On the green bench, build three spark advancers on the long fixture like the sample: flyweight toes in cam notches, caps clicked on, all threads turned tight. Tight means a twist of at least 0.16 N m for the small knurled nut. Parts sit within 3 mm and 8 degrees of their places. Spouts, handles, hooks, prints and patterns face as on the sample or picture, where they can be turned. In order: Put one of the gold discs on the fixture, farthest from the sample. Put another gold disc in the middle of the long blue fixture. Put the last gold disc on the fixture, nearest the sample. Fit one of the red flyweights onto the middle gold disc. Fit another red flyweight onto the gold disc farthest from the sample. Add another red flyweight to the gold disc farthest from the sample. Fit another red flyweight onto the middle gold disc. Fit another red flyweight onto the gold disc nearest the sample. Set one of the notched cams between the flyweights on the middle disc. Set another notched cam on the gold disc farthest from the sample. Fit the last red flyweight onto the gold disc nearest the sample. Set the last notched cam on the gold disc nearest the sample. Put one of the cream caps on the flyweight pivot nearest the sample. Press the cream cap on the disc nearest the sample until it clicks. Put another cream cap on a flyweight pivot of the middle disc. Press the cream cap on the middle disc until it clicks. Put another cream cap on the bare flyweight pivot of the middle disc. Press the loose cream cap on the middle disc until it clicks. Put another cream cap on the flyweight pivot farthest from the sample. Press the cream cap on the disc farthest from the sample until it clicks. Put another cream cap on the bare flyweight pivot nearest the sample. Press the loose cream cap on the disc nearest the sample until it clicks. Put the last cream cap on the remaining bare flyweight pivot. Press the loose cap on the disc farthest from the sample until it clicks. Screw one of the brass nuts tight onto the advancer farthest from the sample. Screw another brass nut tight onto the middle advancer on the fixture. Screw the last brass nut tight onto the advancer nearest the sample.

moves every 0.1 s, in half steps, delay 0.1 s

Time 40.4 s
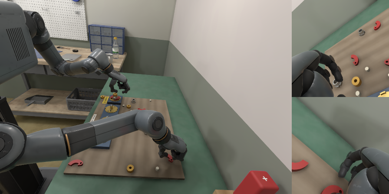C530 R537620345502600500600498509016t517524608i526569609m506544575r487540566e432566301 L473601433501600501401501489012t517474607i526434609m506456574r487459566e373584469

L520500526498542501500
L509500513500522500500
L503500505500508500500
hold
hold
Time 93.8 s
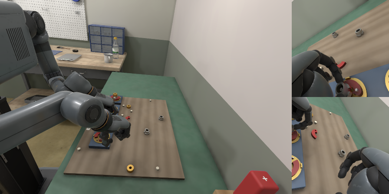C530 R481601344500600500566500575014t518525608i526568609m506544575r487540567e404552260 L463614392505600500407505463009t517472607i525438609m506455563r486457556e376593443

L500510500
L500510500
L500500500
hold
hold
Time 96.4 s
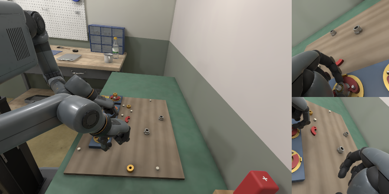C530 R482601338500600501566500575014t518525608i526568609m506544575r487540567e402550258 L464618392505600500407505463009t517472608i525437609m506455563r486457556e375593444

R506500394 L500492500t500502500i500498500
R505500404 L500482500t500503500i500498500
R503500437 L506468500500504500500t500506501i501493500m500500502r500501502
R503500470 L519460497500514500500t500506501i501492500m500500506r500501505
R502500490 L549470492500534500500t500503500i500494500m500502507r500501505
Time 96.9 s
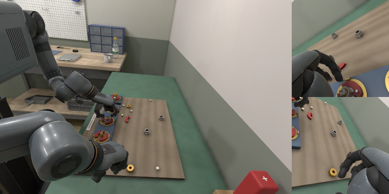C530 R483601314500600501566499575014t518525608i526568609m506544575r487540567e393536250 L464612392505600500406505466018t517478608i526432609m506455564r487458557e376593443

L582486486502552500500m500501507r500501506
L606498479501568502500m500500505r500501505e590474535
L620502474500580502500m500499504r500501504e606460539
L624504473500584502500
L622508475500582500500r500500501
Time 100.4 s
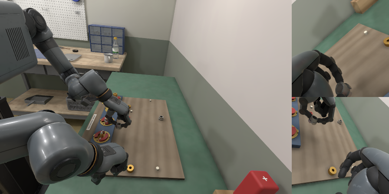C530 R483601314500600501566500575014t518525608i526568609m506544575r487540567e393535250 L478607370503600499400503498008t517472607i525438609m506456565r487459558e401587440

L421500476502446500500
L454502484501470502500
L479506493501488502500
hold
hold
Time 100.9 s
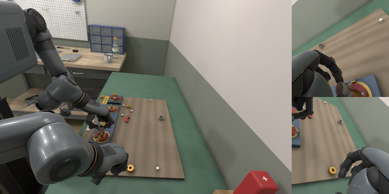C530 R483601314500600501566500575014t518525608i526568609m506544575r487540567e393535250 L463608366503600501407503463009t517472607i525438609m506455563r487458557e396590431

hold
hold
L499506498500496498500
L499514498501492496500
L500516500
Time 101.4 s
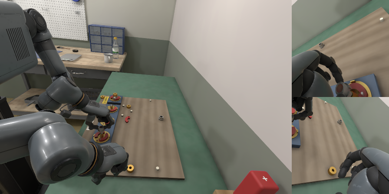C530 R483601314500600501566500575014t518525608i526568609m506544575r487540567e393535250 L463609366503600501408504462009t517472607i525438609m506455563r487458557e395590430

L500516500
hold
hold
hold
L500502502
L500502502500498500500
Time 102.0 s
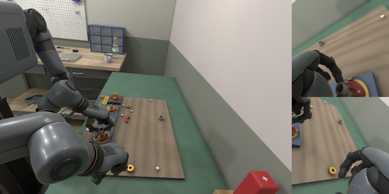C530 R483601314500600501566500575014t518525608i526568609m506544575r487540567e393535250 L463612366504600501408504460009t517472607i525438609m506455563r487458557e394590430

L500504500
L500508500
L500510500
L500510500
L500510500
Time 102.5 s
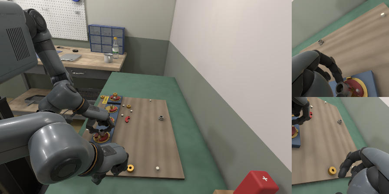C530 R483601314500600501566500575014t518525608i526568609m506544575r487540567e393535250 L463614366504600501409504459009t517472607i525438609m506455563r487458557e394591430

L500510500
L500510500
L500510500
L500508500
L500508502
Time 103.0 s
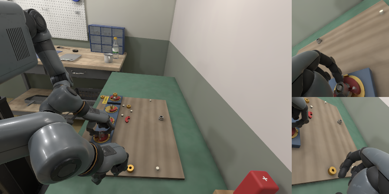C530 R483601314500600501566500575014t518525608i526568609m506544575r487540567e393535250 L464617366504600502409504459009t517472607i525438609m506455563r487458557e393591431

L500506502
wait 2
Lt501497499i500504498
Lt500500501i500501500
Lt500501500i500499500
L500500502t500502500i500499500
L500492502t500503500i500498500
L500482502t500503500i500497500
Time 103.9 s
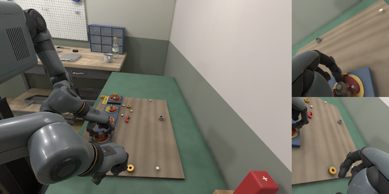C530 R483601314500600501566500575014t518525608i526568609m506544575r487540567e393535250 L463617366504600502409504460012t517474608i525436609m506455563r487458557e393591431

L503466505500498500500t500504500i500496500
L509458513500494500500t500501500i500496500m500501505r500501504e515494498
L525470533500486500500m500500506r500502506e516494504
L539486557500476500500m500500506r500502506e511496507
L549496574500468502500m500500506r500500505e510498509
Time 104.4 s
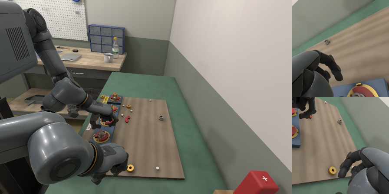C530 R483601314500600501566500575014t518525608i526568609m506544575r487540567e393535250 L467610371504600502412504452017t517477608i526431610m506455568r487460562e395590431

L555502584500464502500m500501505r500500504e514496510
L557516586500464500500t501500500m500501504
L556530582500466500500
L546538569500470500500
L534540552500478500500
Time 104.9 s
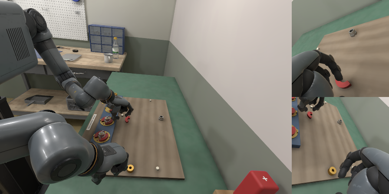C530 R483601314500600501566500575014t518525608i526568609m506544575r487540567e393535250 L482614393502600502432502427016t517476608i526431610m506456575r487460566e399589433

L518532527500488500500
L506518510
L500508502
hold
hold
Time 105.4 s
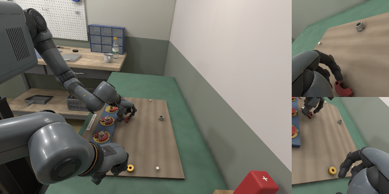C530 R483601314500600501566500575014t518525608i526568609m506544575r487540567e393535250 L486620399501600502438502421016t518476608i526431610m506456575r487460566e399589433

hold
L500510500t500495500i500506500
L500520500
L500522500i500506500
L500518498t500498500i500506500
L500512500i500506500
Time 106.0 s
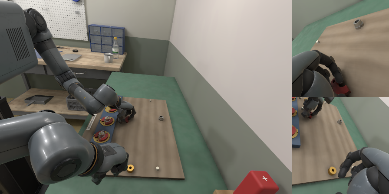C530 R483601314500600501566500575014t518525608i526568609m506544575r487540567e393535250 L486623399501600502438502422009t518472608i525437610m506456575r487460566e399589433

L500506500t500498499i500506499
Lt499497500i499506499
L500502500t500496500i500506499
Lt500500499i500501499
Lt501498499i500503498m500500498r500500498
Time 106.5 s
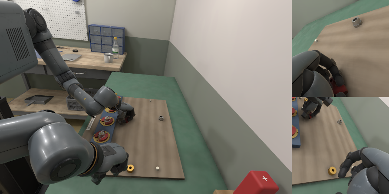C530 R483601314500600501566500575014t518525608i526568609m506544575r487540567e393535250 L486625398502600502438502422003t517470608i525444610m506456575r487460566e398589433

Lt501497498i500504497m500500497r500500497
Lm500500497
L500500500t500495499i499505498m500500497r500500497
L502492492500502500500m500500497r500500497
L503482478500508500500m500500497r500500497
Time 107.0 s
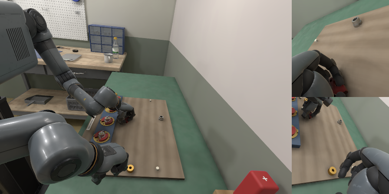C530 R483601314500600501566500575014t518525608i526568609m506544575r487540567e393535250 L486625398502600502438502422003t517470607i525445609m506456571r487460563e398589433

L509478447500518500500e521490489
L514482421500526500500m500500497r500500497
L514494427500524500500
L509508449500518500500
L504508474t502496499i500505497m500500497r500499499
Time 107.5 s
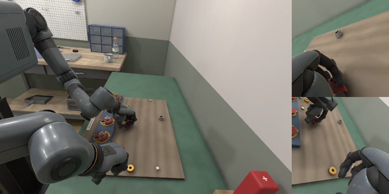C530 R483601314500600500566500575014t518525608i526568609m506544575r487540567e393535250 L488621384501600502426502433002t517469607i525445610m506456567r487460559e404587428

hold
L500500500498502500500
Lm500499499r500499499
hold
L500500502500500498500
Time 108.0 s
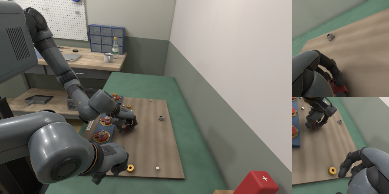C530 R483601314500600500566500575014t518525608i526568609m506544575r487540567e393535250 L489623380502600501423502437002t518469607i525445609m506456564r487459557e404586427

L500504502502500492500
L500508502503500486500
L500508502
L500508500501500496500
L500506500
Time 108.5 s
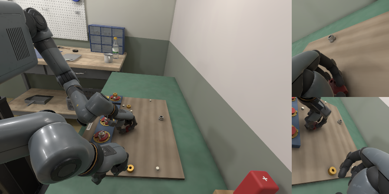C530 R483601314500600501566500575014t518525608i526568609m506544575r487540567e393535250 L489624381508600503423508437003t518469607i525445609m506455563r487458557e403587429

L500504500
hold
hold
R500500500t500499500i500501500 Lt500498499i500503498r500499500
L500500500t499500500i500501500r500500501
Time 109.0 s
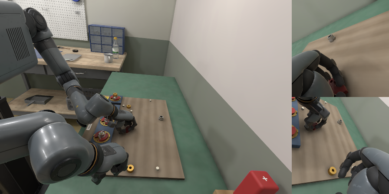C530 R483601314500600501566500575014t518525608i526568609m506544575r487540567e393535250 L489625381509600503423509437003t518469607i525445609m506455563r487458557e403587429

R501500504500498500500 Lt500501500i500499500r500501500
R501500513500494500500 L500498502t500502500i500498500r500501500
R502500525500488500500 L500490502t500503500i500497499
R502500540500482500500 L499480504t500503500i500497500
R505498553500476500500 L499468518500506500500t500506500i501491500m500501504r500500503
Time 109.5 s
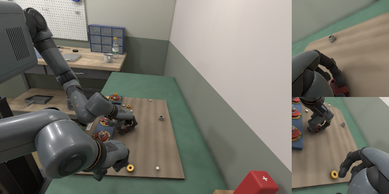C530 R483601318500600501561500580016t517524608i526568609m506544575r487540567e394537251 L489623381509600503423509437007t517472607i525442609m506455563r487459557e403587429

R505500561500470500500 L498456541500512500500t501503500m500500506r500501505e495502544
R505500571502466499500 L496440575500524502500t500499500m500500506r500502506e493496587
R505502578502466500500 L494428608499534504500t500498500m500500506r500500506e482490613
R506506582500464500500 L493424628499538506500m500500505r500500504e468484620
R506512584500462498500 L494432632500540506500m500500504r500500503e459476615
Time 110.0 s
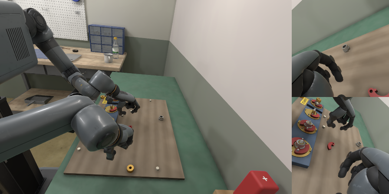C530 R485602336499600501534499594016t517524608i526568609m506544575r487540567e406546258 L488608400508600501411507454013t517474607i526434609m506456571r487460564e400586446

R506518584500460498500 L494458632501542504500e445468612
R508522584502460500500 L494486632501542504500r500500501
R507528586502460500500 L493498634501542504500m500500501
R505532586500462500500 L493500634501542504500
R506534582500462498500 L494500632501542504500
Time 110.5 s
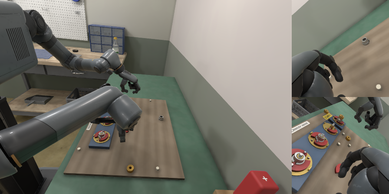C530 R487608360499600502496498600016t517524608i526568609m506544575r487540567e423554274 L487600437504600499400503493013t517474607i526434609m506456575r487460567e385577476

R505536578502464499500 L493500626501540504500
R505536569502468500500 L495498602501532502500
R505532563500470500500 L496498573501524502500
R505526555500474500500 L496500540501514502500
R503520544500480498500 L498502516
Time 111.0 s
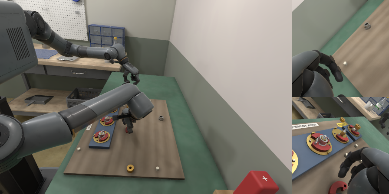C530 R489617380498600502465497594016t517524608i526568609m506544575r487540567e436558296 L486600465501600500403501523013t517474607i526434609m506456575r487460567e376562491

R501514527500486498500
R500510515 L499500498500500500500
R500506506500498500500
hold
L500500500
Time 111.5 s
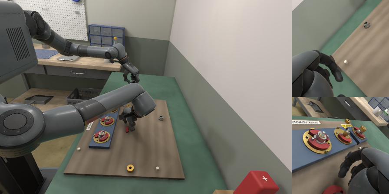C530 R490621385499600502456497590016t517524608i526568609m506544575r487540567e439558306 L486600465501600500403501525013t517474607i526434609m506456575r487460567e375561492

hold
Rt500503500i500498500
R500508500500502500500t500505500i500495500
R501518502500504500500
R501522502i500495500
R501518502i500495500
R500512500t500501500i500495500
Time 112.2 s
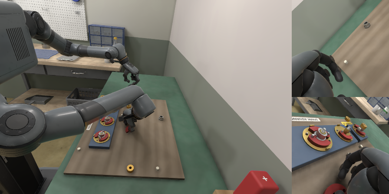C530 R490624386499600502458497591009t518529608i525563609m506544575r487540567e438559308 L486600465501600500403501524013t517474607i526434609m506456575r487460567e375561492

R500508500t500502500i500495500
Rt500503500i500495500
Rt500503500i500498500
Rt500500499m500500499
Rt500502499i500497498m500500498r500500498
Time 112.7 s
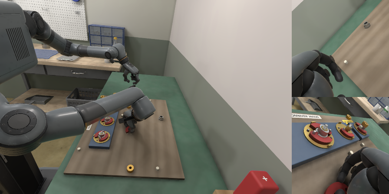C530 R490625386499600502458498591004t518530608i525557609m506544575r487540567e438560308 L486600465501600500403501524013t517474607i526434609m506456575r487460567e375561492

Rt500503498i500496497m500500497r500500497
Rt500503499i500497498m500500497r500500497
Rt501505499i500496498m500500497r500500497
R500492500m500500497r500500497
R498480501500502500500m500500497r500500497
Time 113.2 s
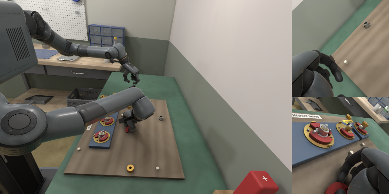C530 R490626386499600502458498591003t517531607i525557608m506544571r487540563e438560308 L486600465501600500403501524013t517474607i526434609m506456575r487460567e375561492

R489466512500508500500t500504499i499495498m500500497r500500497
R475454527500516500500e499494473
R454440552500528500500m500500497r500501497
R436436575500542500500
R422460590500550500500m500500497r500501498
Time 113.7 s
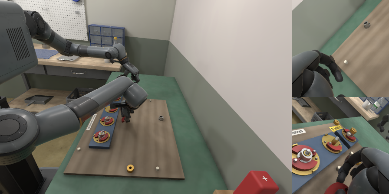C530 R483613395499600502474498597003t517531607i525557609m506544567r487541559e438559303 L486600465500600500403500524013t517474607i526434609m506456575r487460567e375561492

R418486597502552500500
R420498595502550500500
R429500585502548500500m500501499r500501499
R445512563502536500500
R466524539500522500500
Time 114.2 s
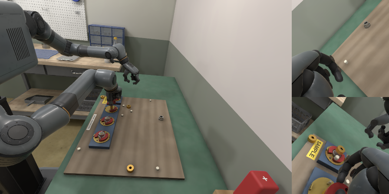C530 R462610419500600503519497598003t517531607i525557609m506545564r487542557e432568308 L486600466500600500403500524013t517474607i526434609m506456575r487460567e375561492

R485526519500512500500
R497520505
R500512498
hold
hold
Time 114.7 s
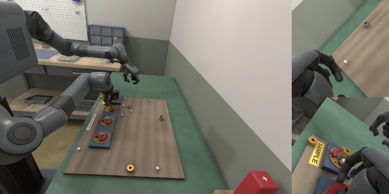C530 R460615423500600503527497596003t517531607i525556609m506545564r486542557e428573312 L486600465500600500403500524013t517474607i526434609m506456575r487460567e375561492

hold
R500500502
R500504502499502498500
R500506502
R500506500
R500506500
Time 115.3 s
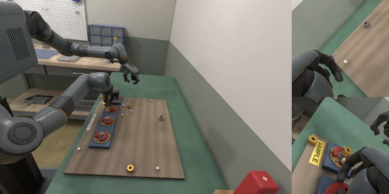C530 R460616423501600502528498596003t517531607i525556609m506545564r486542557e428573313 L486600466501600500403501524013t517474607i526434609m506456575r487460567e375561492

R500508500
R500508500
R500506500
R498504500
hold
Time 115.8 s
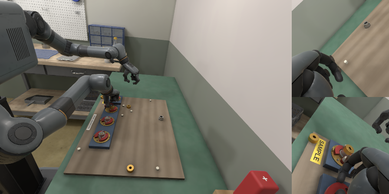C530 R460618423501600502527498596003t517531607i525556609m506545564r486542557e427573313 L486600465501600500403501524013t517474607i526434609m506456575r487460567e375561492

Rt502505498r500501500
hold
hold
Rt501502500i500498499
Rt499500500i500499500r500499500
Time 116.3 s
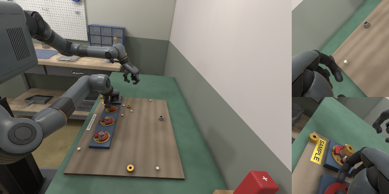C530 R460618423501600502527498596003t517531607i525557609m506545564r486543557e427574313 L486600466500600500403500524013t517474607i526434609m506456575r487460567e375561492

Rt500499500i500501500
Rt500498500i500502500
R500498500t500498500i500503500
R500494500t500497500i500503500
R500488500t500499500i500504500m500499504r500499504
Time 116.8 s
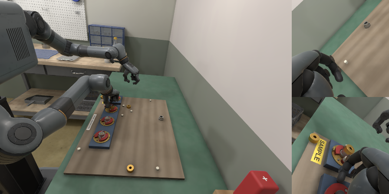C530 R459618423501600502527498596007t516529608i525559609m506545564r486542557e427574313 L486600466501600500403501524013t517474607i526434609m506456575r487460567e375561492

R499486498498504500500t500502500m500500506r500498506
R484490492493526494500t501502500m500500506r500498506
R466498487491552487500t501502500m500500506r500499506
R452502484488570483500m500499505
R451504483486572482500m500499504
